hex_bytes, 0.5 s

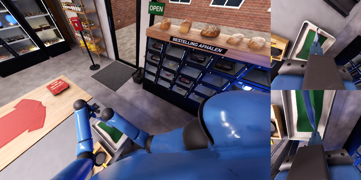R -162 737 260, 2 100 9, 31 -9 95, 2. L -353 737 322, 3 100 9, 31 -9 95, 2. Base. Camera 903, 0 77 64, 100 0 0

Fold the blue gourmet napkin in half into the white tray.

7A449581D8407C0A83FEA77A6958508397CCA97FFF800800800
